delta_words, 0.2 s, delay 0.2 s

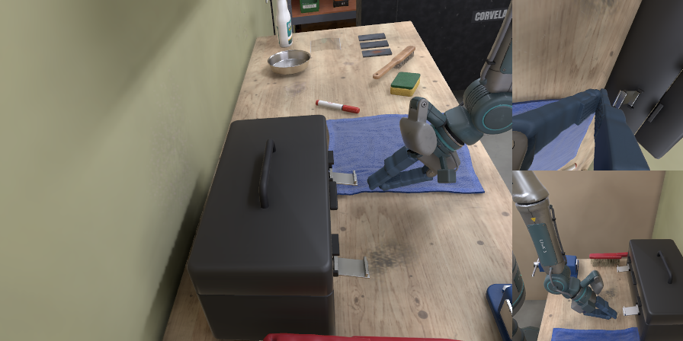R 166 543 634, -71 69 15, -70 -72 2, 0. Camera 602, -9 60 80, 99 14 0

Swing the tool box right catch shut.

R left 4 down 10 tipnear 5 cw 3 tipleft 4 open 1
